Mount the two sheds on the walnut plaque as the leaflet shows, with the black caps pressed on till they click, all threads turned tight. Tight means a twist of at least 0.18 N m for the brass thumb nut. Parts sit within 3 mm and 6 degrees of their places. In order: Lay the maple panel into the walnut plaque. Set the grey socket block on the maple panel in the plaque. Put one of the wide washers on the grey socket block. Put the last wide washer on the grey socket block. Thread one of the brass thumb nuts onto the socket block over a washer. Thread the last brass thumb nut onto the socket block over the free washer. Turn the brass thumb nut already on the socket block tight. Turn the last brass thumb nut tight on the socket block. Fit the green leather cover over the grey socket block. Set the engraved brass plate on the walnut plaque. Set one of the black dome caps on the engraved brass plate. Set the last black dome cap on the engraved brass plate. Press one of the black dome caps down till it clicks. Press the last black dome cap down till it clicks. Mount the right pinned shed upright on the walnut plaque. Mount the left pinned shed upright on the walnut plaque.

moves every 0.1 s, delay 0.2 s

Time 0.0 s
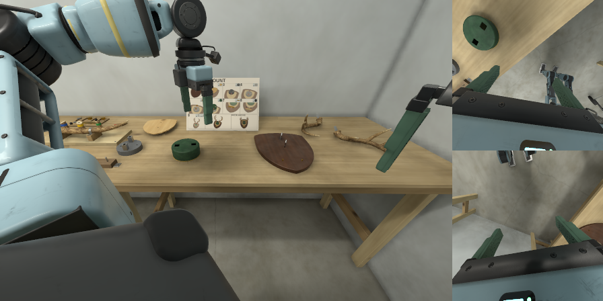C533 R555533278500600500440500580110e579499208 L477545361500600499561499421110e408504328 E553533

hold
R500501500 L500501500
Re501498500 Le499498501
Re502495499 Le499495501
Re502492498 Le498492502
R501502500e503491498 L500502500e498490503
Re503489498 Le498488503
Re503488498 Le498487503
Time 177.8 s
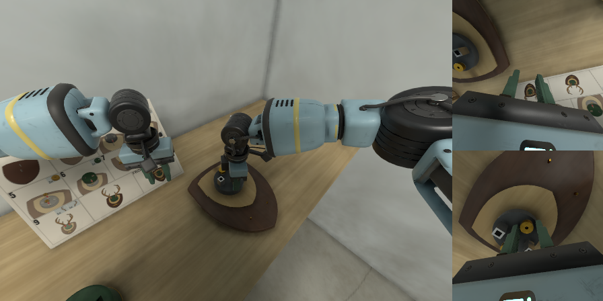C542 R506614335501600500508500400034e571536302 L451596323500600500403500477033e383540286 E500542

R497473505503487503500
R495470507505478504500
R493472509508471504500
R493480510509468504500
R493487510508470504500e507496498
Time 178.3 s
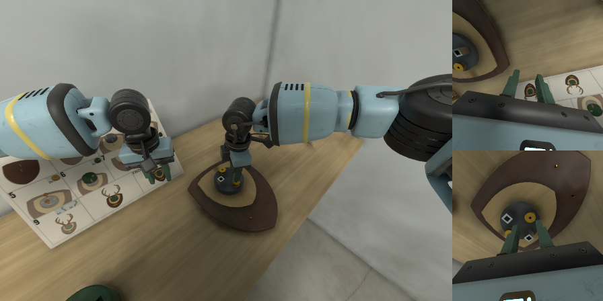C542 R504601337496600506532507406034e574530301 L451596323500600500403500477033e383540286 E500542

R495494508506477503500
R496497505505485502500
R498499502503493501500
hold
hold
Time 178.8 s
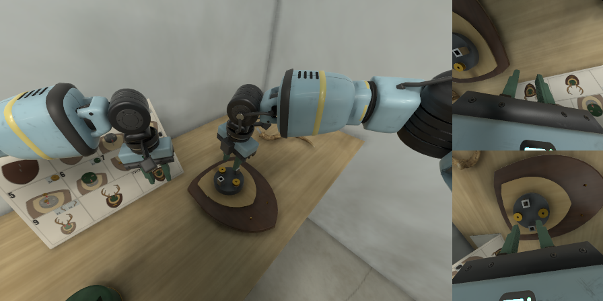C542 R501596341486598515567520429034e577529300 L451596323500600500403500477033e383540285 E500542

B498501500
B493504500
B485509500
B477514500
R498498497 B470519501
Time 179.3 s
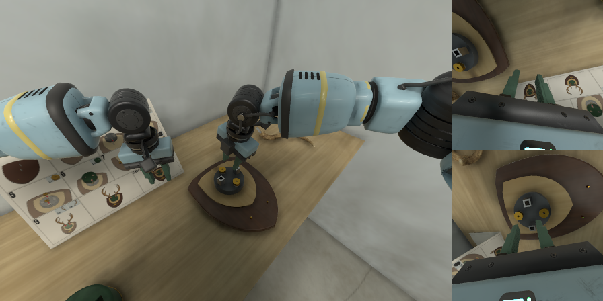C542 R501596341486598515567520429034e576529298 L451596323500600500403500477033e382540284 E500542

B464523501
B457527500
B452530500
B448532500
B444534501
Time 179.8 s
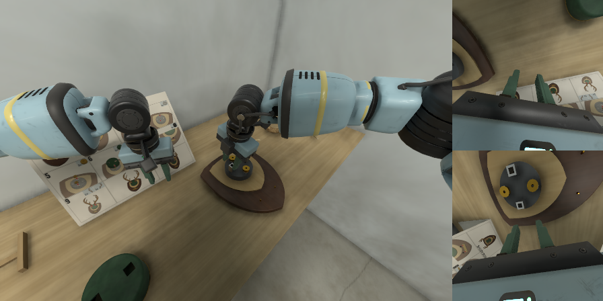C542 R501596341486598515567520429034e575529297 L451596323500600500403500477033e381540282 E500542

B442536501
B440537501
B440537500
B441537500
B442536501
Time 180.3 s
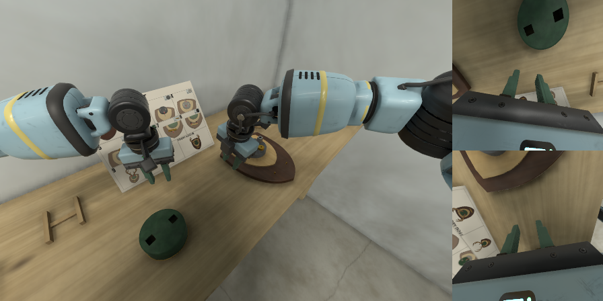C542 R501596341486598515567520429034e575529297 L451596323500600500403500477033e381540282 E500542

B445534501
B449532501
B453529500
B458525500
B464522500
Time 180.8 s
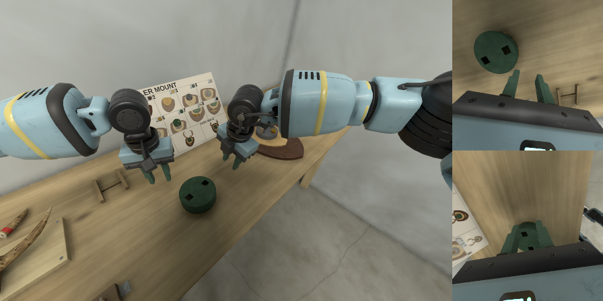C542 R501596341486598515567520429034e576529298 L451596323501600500403501477033e382540284 E500542

B471518501
B478514500
B486509500
B494504500
hold
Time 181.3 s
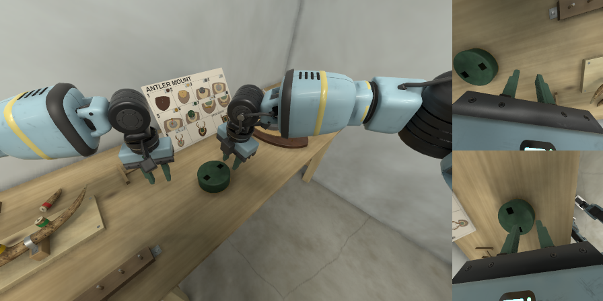C542 R501596341486598515567520429034e577529300 L451596323501600500403501477033e383540285 E500542

hold
hold
hold
hold
hold
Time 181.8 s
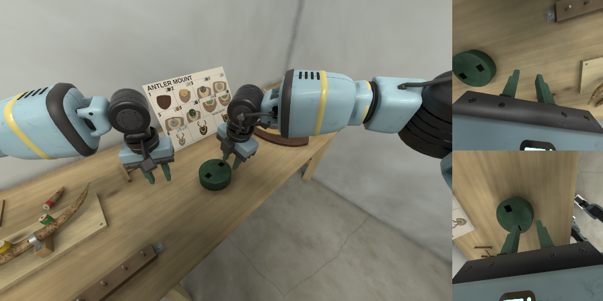C542 R501596341486598515567520429034e577529300 L451596323500600500403500477033e383540285 E500542

hold
R499498502502496500528
R498495503504490500500
R496493505507483501500
R495493507509476501500
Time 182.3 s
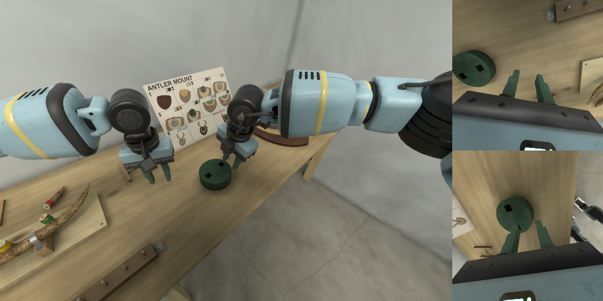C542 R501595342485597517572522434048e577529300 L451596323500600500403500477033e383540285 E500542

R493493509512470500500
R492494510515466500500
R491498510516465500500
R491502509517465499500e508506499
R491505508519465498500e507505499
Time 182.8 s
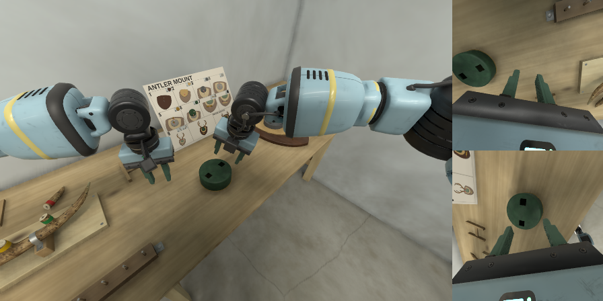C542 R498592346474593526593531481062e581531299 L451596323500600500403500477033e383540285 E500542

R491508507520465497500
R492512505520466496500
R492515505521468496500
R492517504519471497500
R493516502517476497500
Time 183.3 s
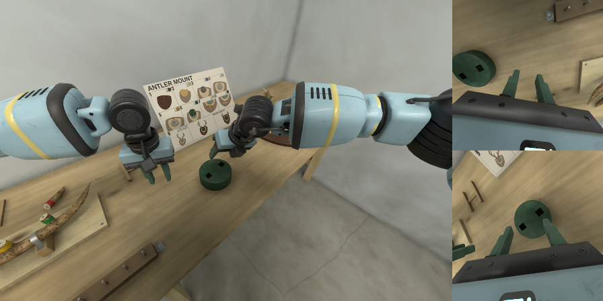C542 R493596350459584536584520550062e585537299 L451596323500600500403500477033e383540285 E500542

R496512502513483498500
R497509500508489498500
R499505500504495499500
hold
hold
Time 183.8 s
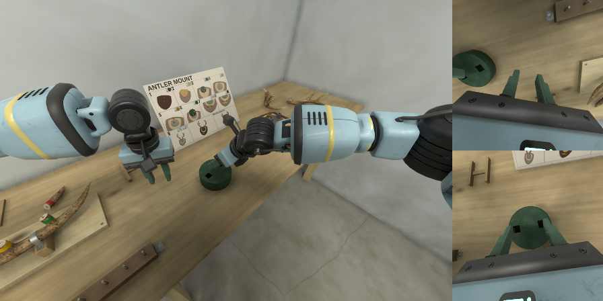C542 R490603351450577540562500578062e586542299 L451596323500600500403500477033e383540285 E500542

R500500500
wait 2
R498503501
R497507502e495501502
R495512503
R494514504500501500500
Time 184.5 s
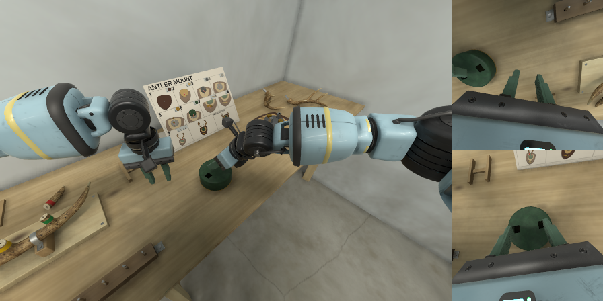C542 R489604351450577540562500578062e585542300 L451596323500600500403500477033e383540285 E500542

R494517504
R495518504500501500500
R497515502
R498511500
R500507500
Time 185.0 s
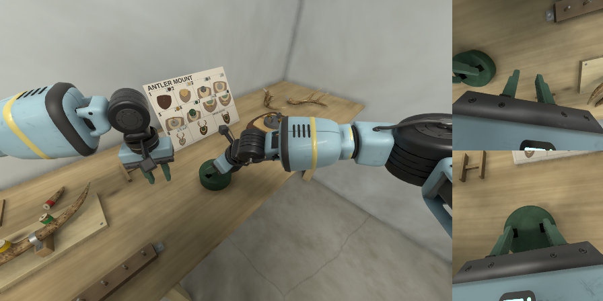C542 R487613353450577541563500577062e581547301 L451595323500600500403500477033e383540285 E500542

R500505500
hold
hold
hold
R500500500500500500477 L493500499500498500506
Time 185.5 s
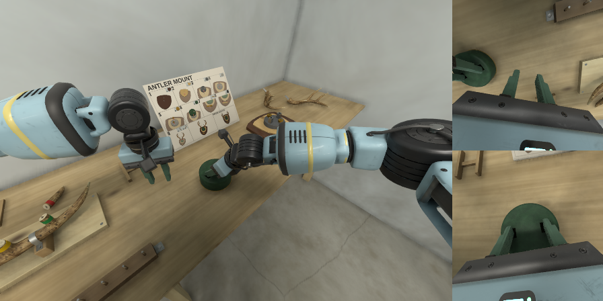C542 R487615353450577541563500577062e581549301 L451595323500600500403500477033e383540285 E500542

L485500498500495500500
R500500500 L473500497500491500500
R500499500 L463499496500487500500
R500498500 L453499494500484500500
R500495500 L447500493500482500500e469500464
R500491500 L444501492500480500500
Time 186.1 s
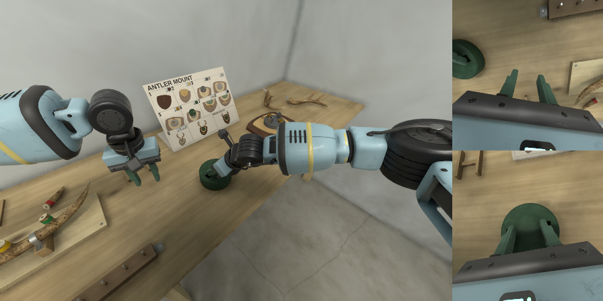C542 R487615353450577541563500577050e581548301 L438595321500600500408500462039e372541275 E500542

R500486500 L444501492500479500500
R500486499 L443503492500479500500
R500486500e500489500 L443503492500479500500
R500490500 L443504491499479500500
R500495500 L444505491499479501500
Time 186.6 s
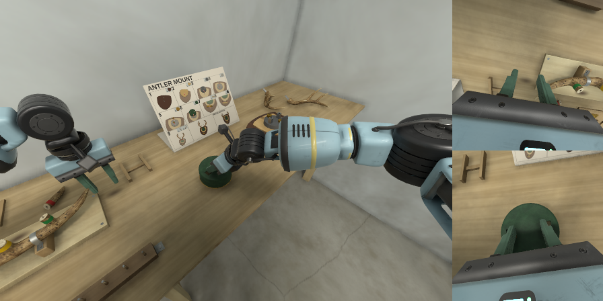C542 R487609353450577541563500577050e581545301 L408596317501600500428501430039e358544254 E500542

L444505491500478501500
L445505491500478500500
L445506491500478500500
L445507491500478501500
L445507490500478501500
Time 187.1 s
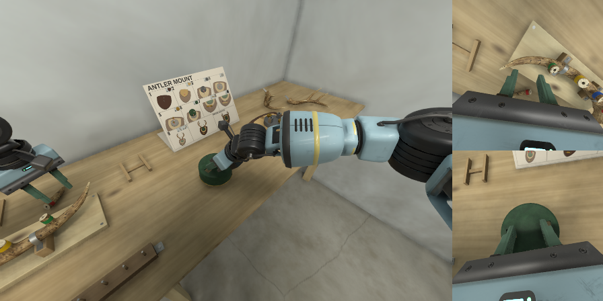C542 R487607353450577541563500577050e582544301 L378599313501600500462500408039e353546238 E500542

L445508490500477500500
L444508490500477500500
L445509490500477500500
L445510489500476501500
L446512488500476501500
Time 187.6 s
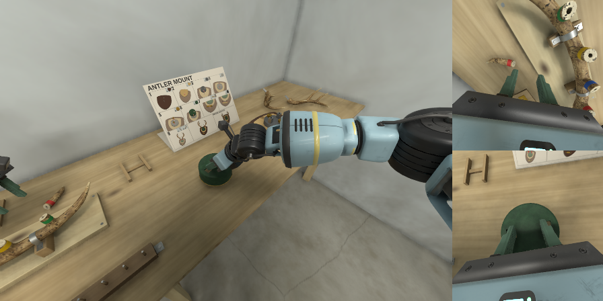C542 R487607353450577541563500577050e582544301 L348603308501600500503500400039e351547230 E500542

L446513488500475500500
L447514489500475500500
L453513490500478501500
L461511491500481501500
L472508493500486501500e501499510
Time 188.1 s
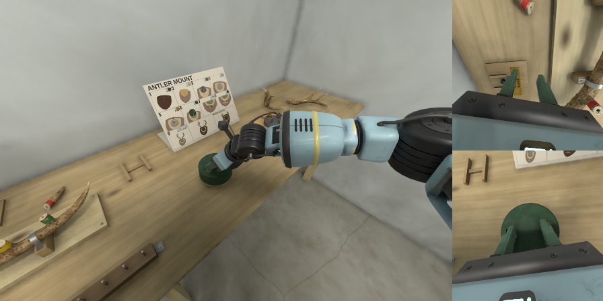C542 R487607353450577541563500577050e582544301 L319610301501600500547499412039e352549232 E500542

L482506496500491501500e501497509
L491502499
L498501500500499500500
hold
hold
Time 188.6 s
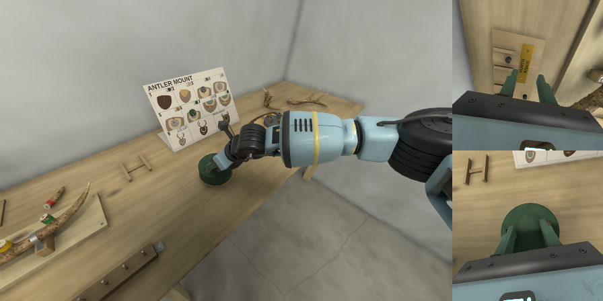C542 R487607353450577541563500577050e581544301 L308613299500600500563500422039e352548236 E500542

hold
L499504501
L499509502
L499515503
L498519504
L498521504
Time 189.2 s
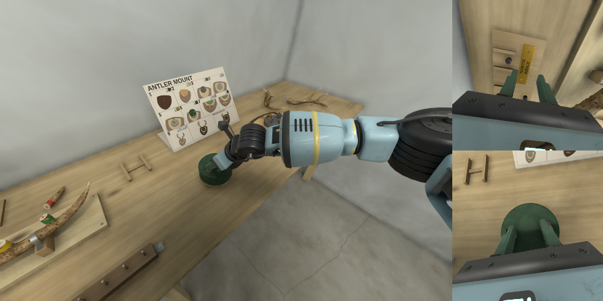C542 R487607353450577541563500577050e581544301 L307616300500600500563500422039e353549238 E500542

L498520503
L499515502
L500511500
L501507501
L500505500
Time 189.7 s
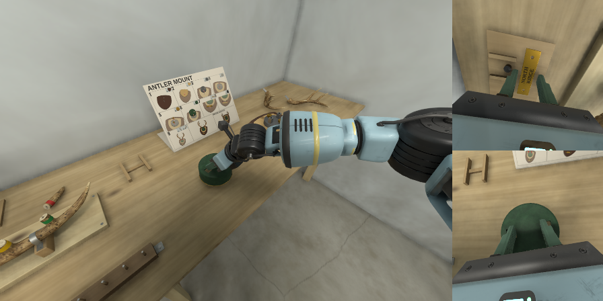C542 R487607353450577541563500577050e582544301 L307626301500600500563500422039e354552242 E500542

hold
L500503500
hold
hold
L500502500500500500477
hold
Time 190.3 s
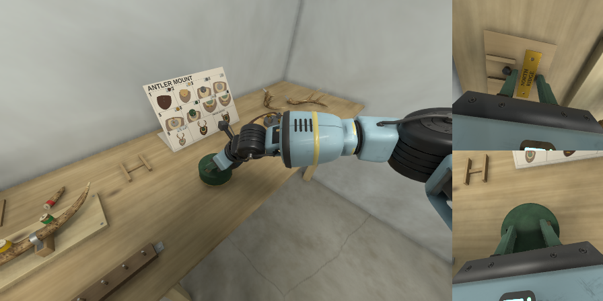C542 R487607353450577541563500577050e581544301 L307626301500600500563500422039e354552243 E500542

L499501500
L499500500
hold
hold
hold
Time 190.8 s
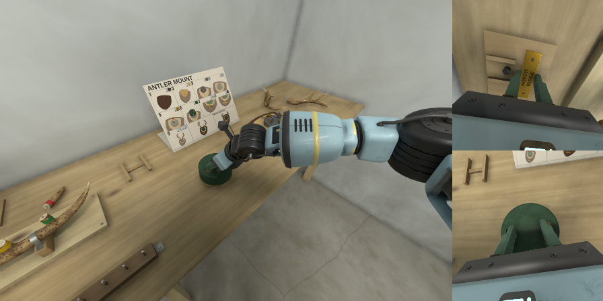C542 R487607353450577541563500577050e581544301 L307626301500600500563500422027e354552243 E500542

R501496499500501500500 L500498500
R502492498 L500496500
R504485496499502500500 L500490500
R506480493499502500500 L501484499500499501500
R508475492499503500500 L505475498500495501500
R510473490499503500500 L509468496500489500500
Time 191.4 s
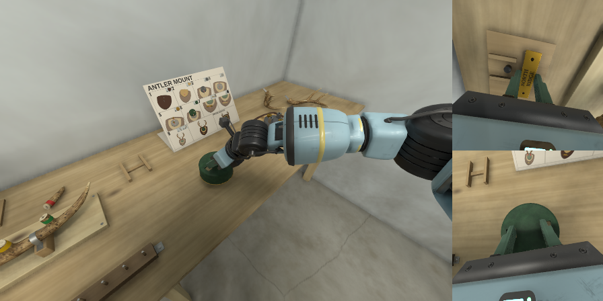C542 R488602351451577541565501576050e584540300 L307622301500600500563500422027e354551241 E500542

R512472489499504499500e512480493 L515463493501481499500
R513473489500504499500e513480492 L521463490500474499500
R514474488500505500500e514481491 L526466487500467500500
R515476488500505500500 L530470486500463500500
R515478489501504500500 L529476487500465499500
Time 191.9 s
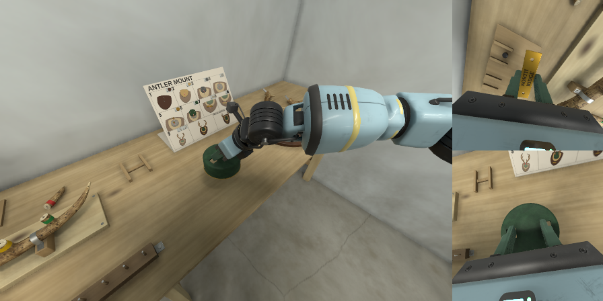C542 R496586345455577545572501570050e591531296 L317603296499600501591501459027e351547227 E500542

R513483490501503500500 L525483489499470499500
R510488493500503500500 L518491493499477499500
R507492496500502500500 L511496495500485499500
R503496498 L505499498500493499500
hold
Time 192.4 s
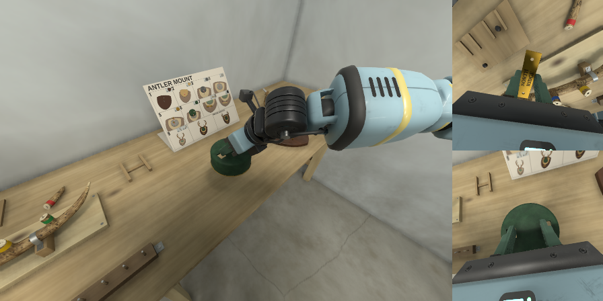C542 R501579341458577548575500566050e597526292 L327596292499600500600501499027e351548218 E500542

hold
L500500500
hold
B502498500
B506494500
B511490500
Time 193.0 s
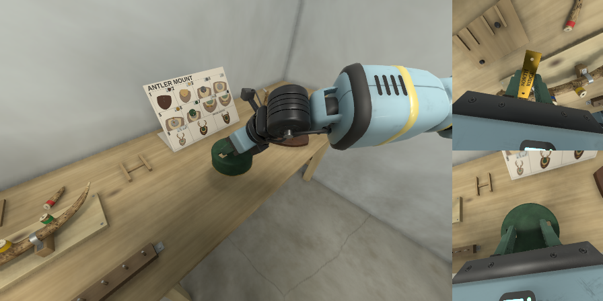C542 R501578341458577548575500566050e597526292 L328596291500600500600500501027e351548218 E500542

B516486500
B520481500
B524478500
B527475500
B531472500
